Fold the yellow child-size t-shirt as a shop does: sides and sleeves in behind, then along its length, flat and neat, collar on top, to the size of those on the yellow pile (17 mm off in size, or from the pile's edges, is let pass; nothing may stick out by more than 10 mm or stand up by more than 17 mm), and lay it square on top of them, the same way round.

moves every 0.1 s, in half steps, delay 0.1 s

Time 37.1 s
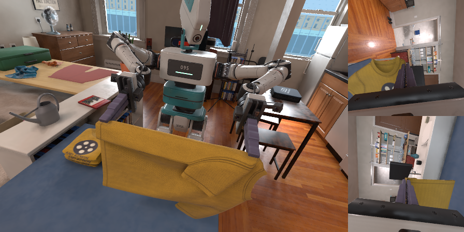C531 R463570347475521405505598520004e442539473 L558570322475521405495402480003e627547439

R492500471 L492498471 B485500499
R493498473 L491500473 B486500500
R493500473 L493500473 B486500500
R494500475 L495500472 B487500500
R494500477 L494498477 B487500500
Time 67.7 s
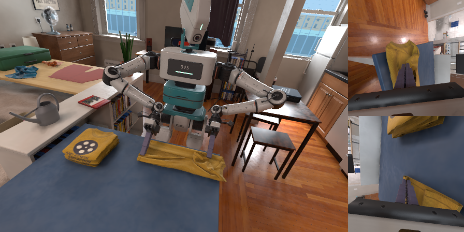C531 R479657407480559422514581557004e428581473 L564656409480559422485419443002e644584447

hold
L499496498
R500498500502502499500 L497490497502500499500
R499496498506502498500 L494484496506500498500
R501494496509500497500 L491476492509500497500
R498494494512500498500 L489470487511498496500
R498492494514500497500 L488464483514498497500
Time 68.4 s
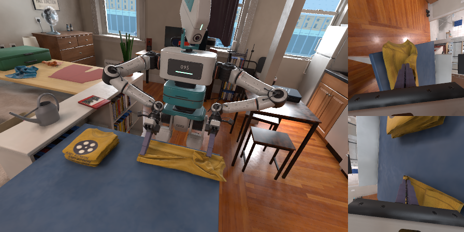C531 R479657407481563425516577561004e428578473 L562651407481564425484423439002e644580446

R498490494518500496500 L486460477518500496500e494456489
R498490494520500496500 L485456473520500496500e494448487
R497492491519500494500 L485456469520500496500e489452485
R499492490521500493500 L487458467521500495500
R498492488523500494500 L485462463523500494500
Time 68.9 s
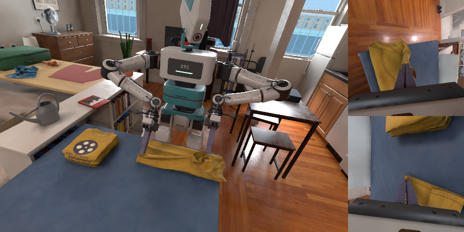C531 R479654405484576437519565574004e427571474 L558640400484576437481435426002e641567443

R498494488523500494500 L484466459523500494500
R499494485521498495500 L485474456521500495500
R497498486521498495500 L485482456521500495500
R497498486520500496500 L485488456520500496500
R497498486518502496500 L486490458518500496500
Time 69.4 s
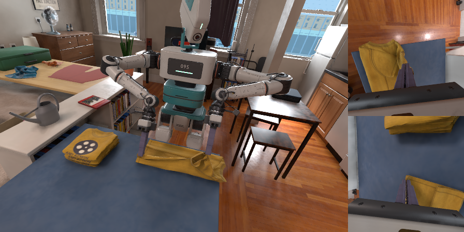C531 R478653401489588454521547586004e429567472 L554632388489588455478453414002e632560437

R499498490516500497500 L489492466514500497500
R499500492511500496500 L491496473510500499500
R498500494508500497500 L494500481508500497500
R499500496 L498500488
R499500498502500499500 L500500494
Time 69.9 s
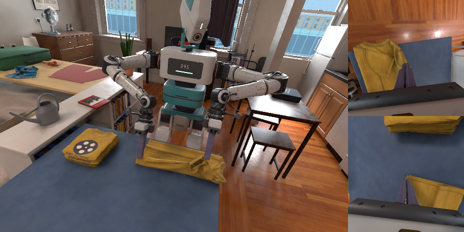C531 R478652399491593465523536590004e431567470 L551631380491593465477464410002e626559434

hold
hold
L500500500502500499500
hold
hold
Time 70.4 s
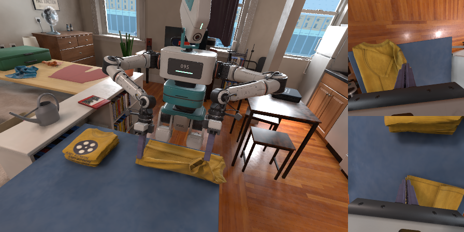C531 R478653398491593465523536590004e431567470 L551631380491593465477464410002e625560434

hold
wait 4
R501500502 L501500504
R503500508e502492499 L503500508 B503500500
R504500511 L504500511e506494504 B506500500
R503500516 L503500516e508490506 B508500500
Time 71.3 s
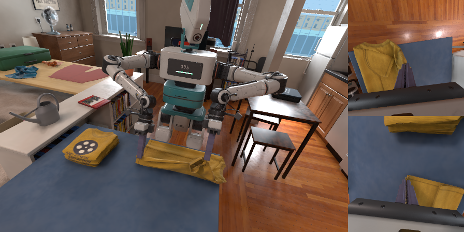C531 R478653399491593465523536590004e430565469 L552631380491593465477464410002e626559433

R504500520 L503500520e508492506 B510500500
R506500523 L506500523 B512500500
R506500525 L508500525 B514500500
R507500527 L507502527 B514500500
R508502529 L506500530 B515500500
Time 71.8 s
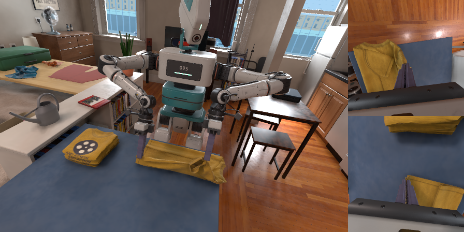C531 R478652399491593465523536590004e426565465 L551631380491593465477464410002e627558428

R508502529 L508500529 B515500500
R507500527 L507500527 B514500500
R507500527 L507500527 B513500500
R506500525 L508498525 B512500500
R505500521 L506500519 B511500500
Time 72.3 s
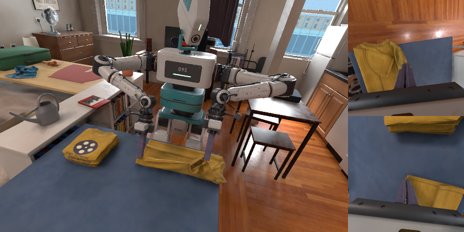C531 R478652399491593465523536590004e423565459 L552631380491593465477464410002e629559423

R503500516 L503502516 B509500500
R502500512 L503500514 B507500500
R503500509 L503500509 B504500500
L501500504
hold
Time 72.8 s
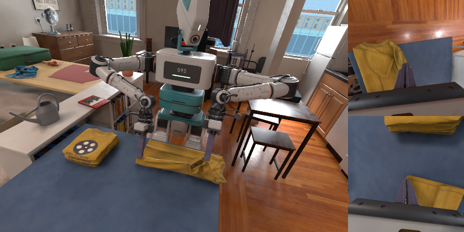C531 R478652399491593465523536590004e421564456 L551631380491593465477464410002e630559421

hold
hold
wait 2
R499500498502500499500 L499500496502500499500
R499500496 L499500490
R499500492506500498500 L496502480504500499500
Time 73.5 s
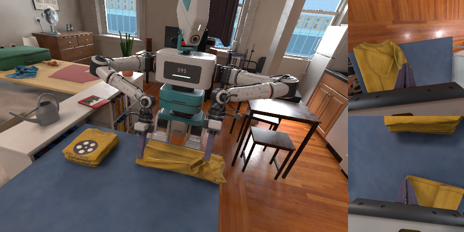C531 R478652398492594466523535591004e421564456 L551631380492594466477465409002e629559421

R499502490508500497500 L492504471508500499500
R496504487510500499500 L492508463512500498500
R495504485512500498500 L490512457512500498500
R496504482516500497500 L489516453512500498500
R496506482516500497500 L489518453513500496500
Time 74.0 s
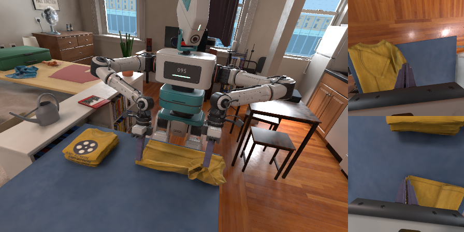C531 R477653395493596474524526593004e424565454 L549633370493597475476474406002e621560416

R497508484513500496500 L489526455513500496500
R496508487511500496500 L489532455512498498500
R496510487512500498500 L490540459512498498500
R497512486514500497500 L491544461511500496500
R498514488513500496500 L492548465511500496500e447520486
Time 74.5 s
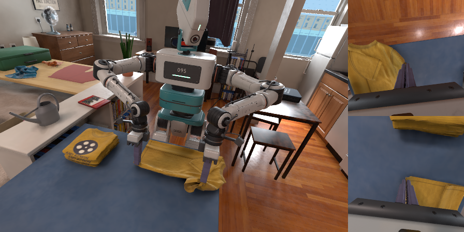C531 R476656391496599487524513596004e428569451 L546642358497599488476488404002e606566410

R497514492511500496500 L494548470509500497500
R498512494508500499500 L496544476508500497500
R500510494506500500500 L496542482506500498500
R499512496506500498500 L497538486506500498500
R499510498506500498500 L498534488504500499500
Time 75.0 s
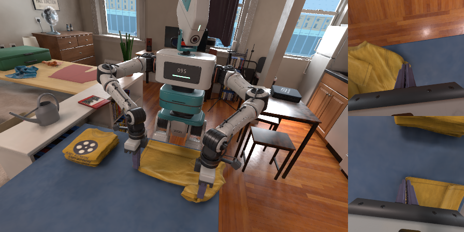C531 R475659389499600496525504597004e432572449 L544655351499600497476497403002e594573407

R499508498504500499500 L497526492502500499500
R501506497504500499500 L499520496502500499500
R499504498 L501514497
L499510498502500499500
hold
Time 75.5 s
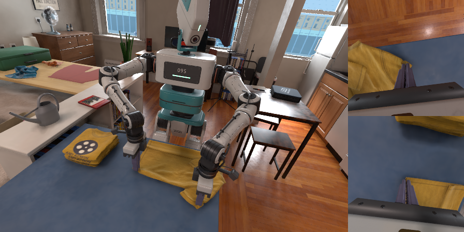C531 R475661388500600500524500597004e433574448 L544661350500600500476500403002e589577407

R501502502
Re502494499
hold
hold
hold
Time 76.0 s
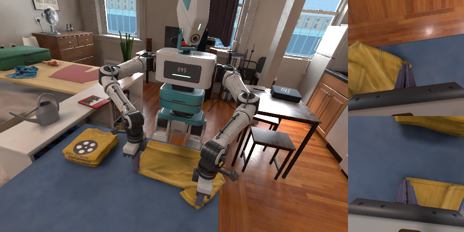C531 R475661388500600500524500597004e434573448 L544661350500600500476500403002e589576407

hold
L500500500500500500540
L500500500500500500540
L500500500500500500540
L500500500500500500540
L500500500500500500538
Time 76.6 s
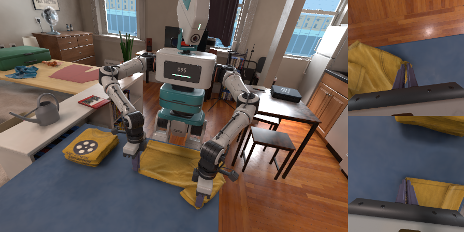C531 R475661388500600500524500597004e434573448 L544661350500600500476500403029e589576407

hold
hold
hold
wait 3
L502498499500502500500
L502496499500506500500
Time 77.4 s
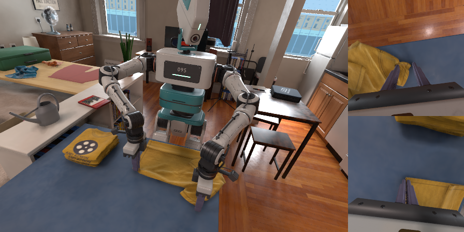C531 R475661388500600500524500597004e434573448 L544661350500600500475500403046e589576407

L502490499500512500500
L501486497500518500500
L503484497500524500500
L503482497500528500500
L503480497500528500500
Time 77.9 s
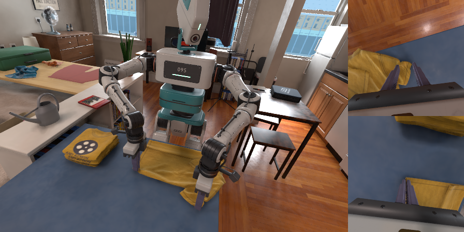C531 R475661388500600500524500597004e434573448 L545657349500600500457500410046e590575407

L503480497500528500500
L503482497500528500500
L501482497500528500500
L502482499500526500500
L502484499500522500500
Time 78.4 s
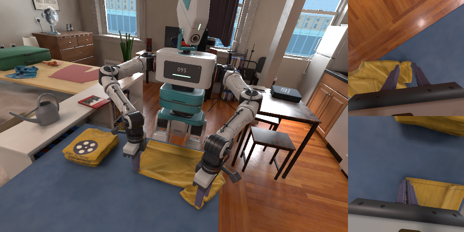C531 R475661388500600500524500597004e434573448 L545652348500600500435500424046e591573407

L502490499500514500500
L501496497500508500500
L500498500
hold
L500500500
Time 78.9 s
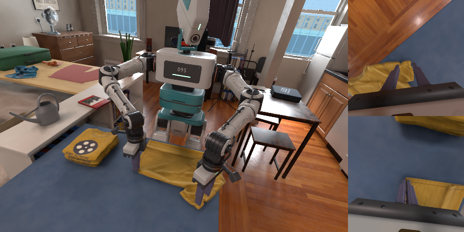C531 R475661388500600500524500597004e434573448 L546650348500600500429500429046e591572407

hold
L500502500500500500493
L500506500
L500512500
L500520500
L500528500
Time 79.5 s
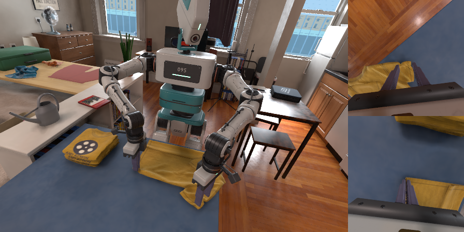C531 R475661388500600500524500597004e434573448 L546653348500600500429500429039e591573407

L500530500500500500495
L501530502
L500526500
L500522500e493504498
L500518500
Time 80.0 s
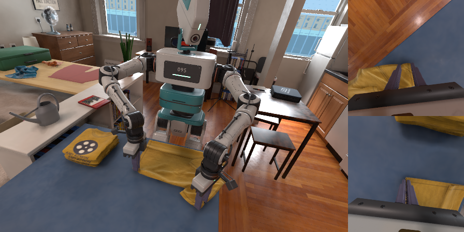C531 R475661388500600500524500597004e434573448 L546661349500600500429500429034e589577407

L500512500500500500500
L501508502
L502506499
hold
hold
L501504502500500500493
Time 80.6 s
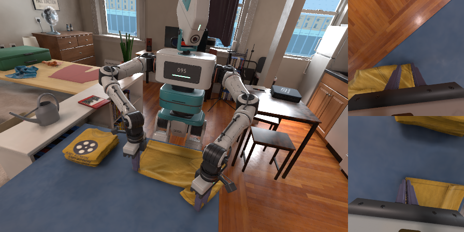C531 R475661388500600500524500597004e433573448 L546662348500600500429500429034e589578407

hold
hold
hold
hold
L502504499500500500493
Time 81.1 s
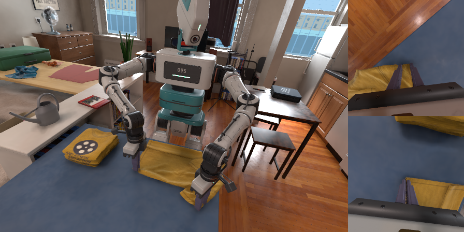C531 R475661388500600500524500597004e434573448 L546662349500600500429500429027e589578407

hold
L500504500500500500493
hold
L500504500500500500495
hold
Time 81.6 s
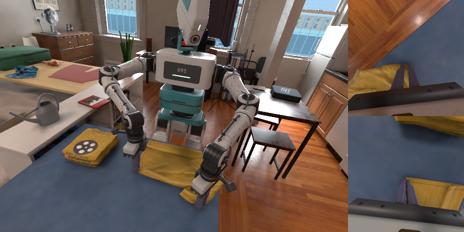C531 R475661388500600500524500597004e434573448 L546662348500600500429500429007e589578407

L500504500502500499497
hold
hold
hold
L500504500500500500497
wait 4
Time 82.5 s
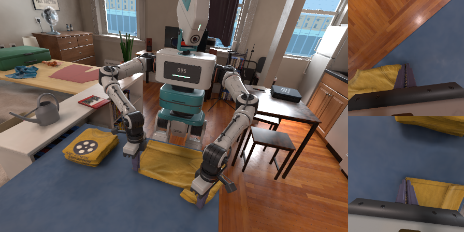C531 R475661388500600500524500597004e434573448 L546662348500600500429500429003e588578407

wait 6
L503500501497500499500
R500500500 L503494501497500497500
R500496500 L502486499494500494500
R498494501498500501500 L502476499491500492500
R499492503496500501500 L503466503489498491500
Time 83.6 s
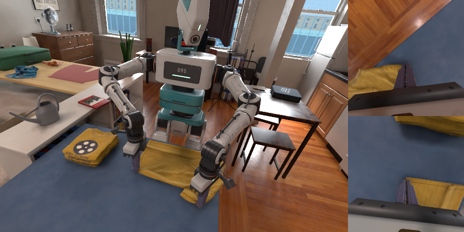C531 R475660388500600499524501597004e433573448 L546659348504600495429499429003e591575407

R501490504494500502500 L504460507485496488500
R501486504492500503500 L508452510481496487500
R500486506491500503500 L508448516478494486500
R501486508489500504500 L511448521478490486500e521452506
R501488508488500502500 L511450526479488488500
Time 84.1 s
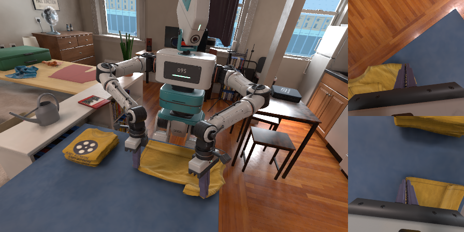C531 R476657390497599490524510596004e429570450 L548646352516596477433494426003e598564408

R501488510488500502500e486480509 L513452532480488490500
R502490512488500502500 L515456537478486491500
R504490513489500504500 L517460543477484493500
R503490514487500504500 L516464547477484493500
R503490514487500504500 L517472549479484494500
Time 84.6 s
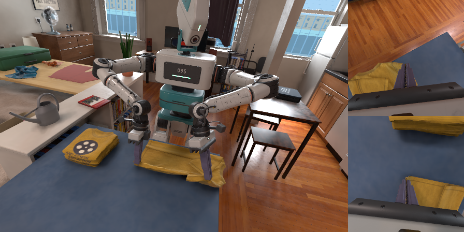C531 R476654393494597478524523594004e425565453 L552634363527587459442481421003e603555410

R503494516486500503500 L517476551480482498500
R503496514486500503500 L515482550481482500500e503484503
R504496511488500502500 L512486542483486499500e496486501
R503496509491500503500 L510492535487488500500e494492500
R501500508492500503500 L508498529490490501500
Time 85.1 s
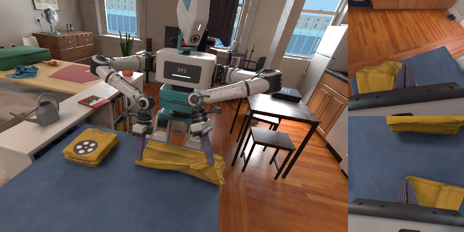C531 R477652397492594467523534591004e422563455 L556629375534579449453467418003e604552411

R500500506494500502500 L504498520494494502500
R501500504 L502498512496496501500
R501500502498500501500
hold
R500500500
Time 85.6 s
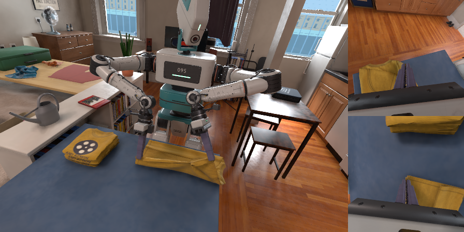C531 R477652398491593464523537590004e422563456 L557629378535578447457464418003e604552411

hold
hold
R499500498
R498500494 L501500496 B498500500
R499500490 L499500490 B495500500
R497500486 L497500486 B492500500
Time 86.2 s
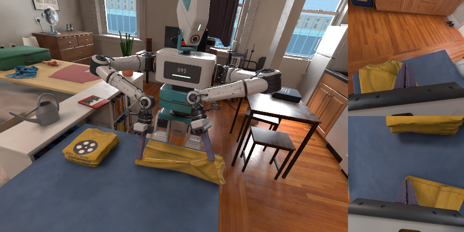C531 R477653397491593464523537590004e422563456 L557629378535578448457464418003e604552412

R496498482 L494500483 B490500500
R495500479 L492500477 B488500500
R492500475 L492500475 B487500500
R491500473 L494500475 B486500500
R493500473 L493500473 B485500500
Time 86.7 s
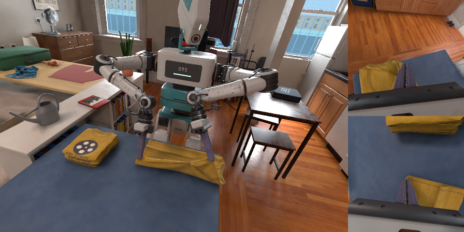C531 R477652398491593464523537590004e425564462 L557629378535578448456464418003e604552418

R493500473 L493500473 B485500500
R493500473 L493498473498500501500 B486500500
R494500475 L494500475 B487500500
R494500477 L494500477 B487500500
R495498479 L495500479 B489500500
